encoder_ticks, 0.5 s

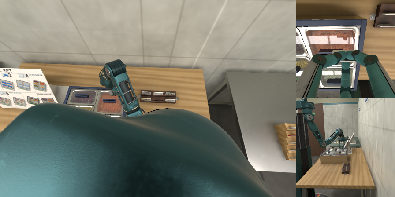R joints -55 17 113 21 -97 158, 282 355 206, -4 -3 -100, -6 -100 3, 1, tips 0 -7 152, 7 4 152, -10 6 153. Torso joints 775. Base. Camera 82 29 846, 35 20 -91, 49 -87 0
1428,2245,3339,2286,943,3843,1,0,-7,152,7,4,152,-10,6,153,775,0,0,2048

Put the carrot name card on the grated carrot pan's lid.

1332,2228,3311,2236,1008,3904,0,0,-1,149,-4,-2,146,4,-3,145,775,0,0,2048
